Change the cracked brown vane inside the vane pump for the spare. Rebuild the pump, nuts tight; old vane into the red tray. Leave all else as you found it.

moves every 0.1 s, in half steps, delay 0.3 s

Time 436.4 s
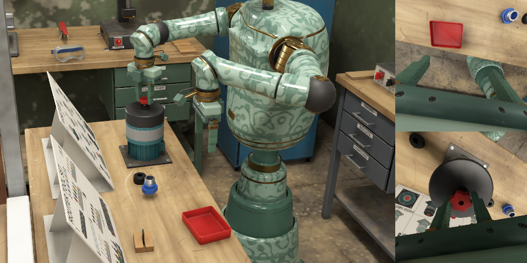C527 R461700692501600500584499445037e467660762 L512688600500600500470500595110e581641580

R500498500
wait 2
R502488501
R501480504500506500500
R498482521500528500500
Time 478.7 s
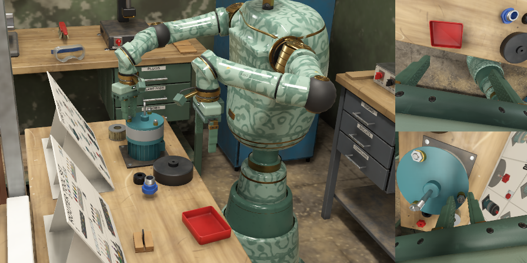C527 R448713688500600500426500433023e468661758 L512688600500600500470500595110e581641580

R501498502500604500500
R502498501499606498500
R502498499499604498500
R500498500500604500500
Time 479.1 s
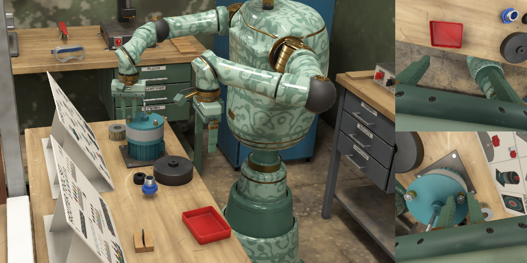C527 R448713688500600500400500506023e468656758 L512688600500600500470500595110e581641580

R500500500500606500500
R502500499500604500500
R501498502500602500500
R501498502499606498500
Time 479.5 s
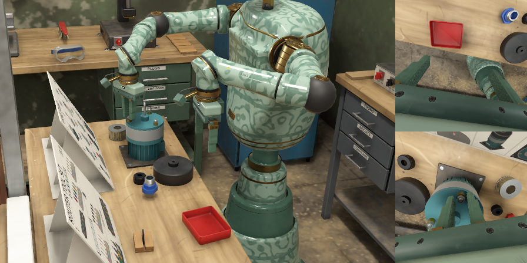C527 R448713688500600500436500577023e467650757 L512688600500600500470500595110e581641580

R500498500500604500500
R500498500500604500500
R502498501500582500500
R502498501500538500500
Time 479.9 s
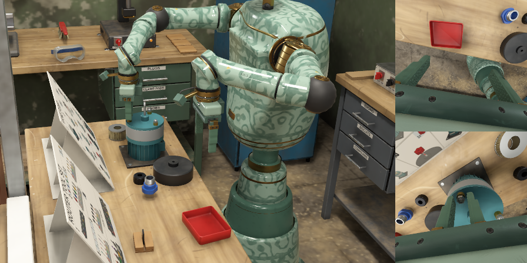C527 R448713688500600500511500599023e467645757 L512688600500600500470500595110e581641580

R500500500500508500500
hold
hold
R502498501500500500477
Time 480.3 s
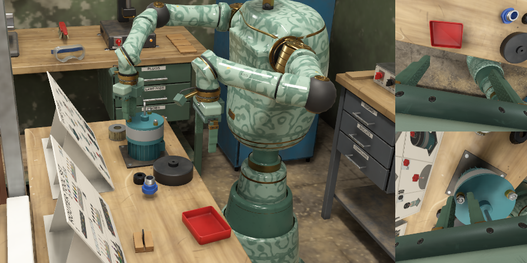C527 R448713688500600500555500584023e468641756 L512688600500600500470500595110e581641580

hold
hold
hold
R501500502500476500500
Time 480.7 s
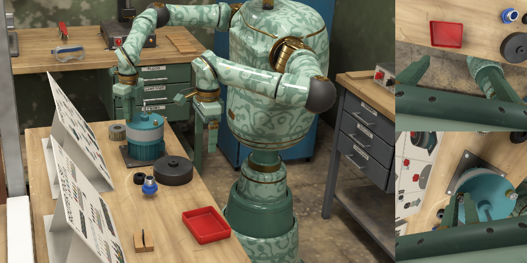C527 R448713688500600500555500584012e468641755 L512688600500600500470500595110e581641580

R501498502500432500500
R501498502500404500500
R501498502500396500500
R501500502500396500500
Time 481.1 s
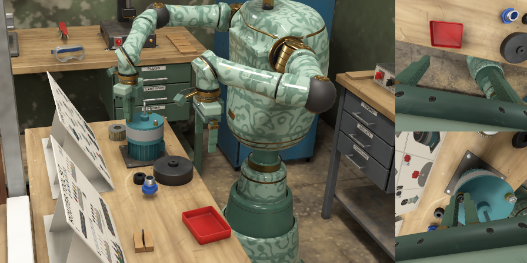C527 R448713688500600500542500591012e468642756 L512688600500600500470500595110e581641580

R501500502500396500500
R501500502500396500500
R501500502500396500500
R501500502500396500500
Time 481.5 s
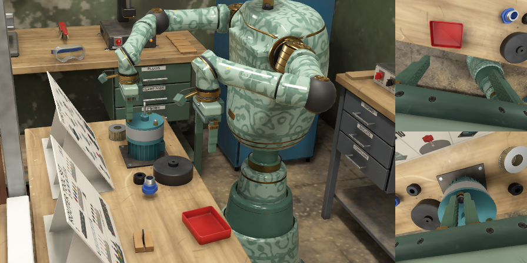C527 R448713688500600500464500593012e467647757 L512688600500600500470500595110e581641580

R501500502500396500500
R501500502500396500500
R502500501500396500500
R502500501500394500500
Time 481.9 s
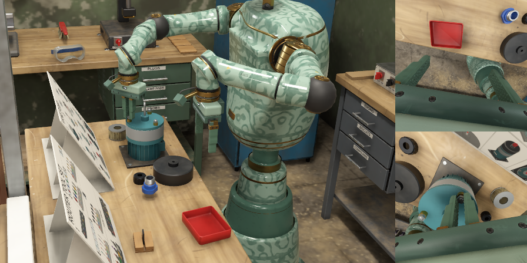C527 R448713688500600500408500539012e467653758 L512688600500600500470500595110e581641580

R502500501500396500500
R501500502500396500500
R501500502500396500500
R501500502498394501500
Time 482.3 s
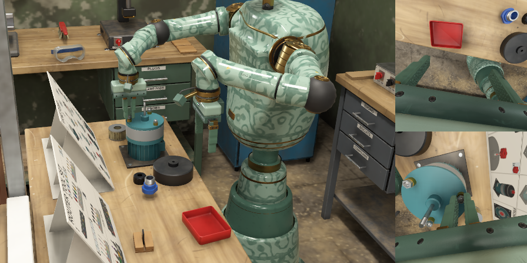C527 R448713688500600500408500461012e468658758 L512688600500600500470500595110e581641580

R502500501498396501500
R502500501500396500500
R502500501500394500500
R501500502500396500500
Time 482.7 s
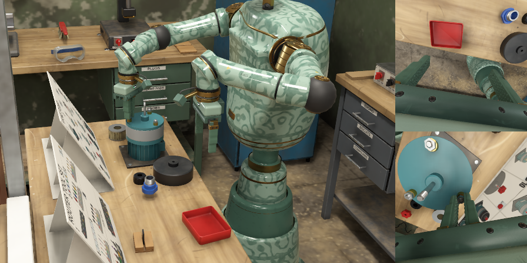C527 R448713688500600499464500407012e469663757 L512688600500600500470500595110e581641580

R501500502501396502500
R501500502499394502500
R501500502500396500500
R501500502500396500500
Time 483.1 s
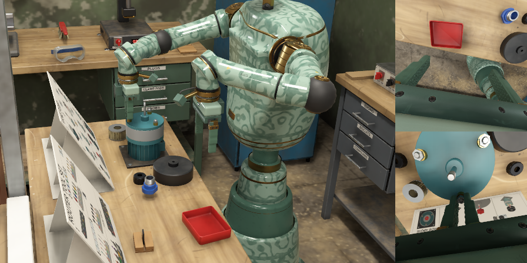C527 R448713688501600500543499409012e470667757 L512688600500600500470500595110e581641580

R501500502500396500500
R501500502500418500500
R501500502500460500500
hold
